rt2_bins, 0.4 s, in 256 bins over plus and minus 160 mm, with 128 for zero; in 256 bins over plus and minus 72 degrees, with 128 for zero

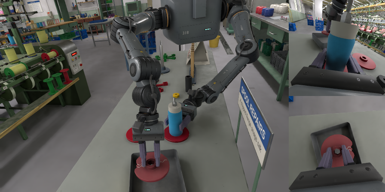R 708 -433 93, 39 -11 -91, -27 -96 0, 32. L 512 -293 62, 66 -75 -9, -75 -66 0, 61. Base. Camera 1118 -473 544, -88 10 -47, 18 98 -12

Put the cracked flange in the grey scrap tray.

0 128 128 124 128 128 128 255 128 128 128 128 128 128 117 128 128 128
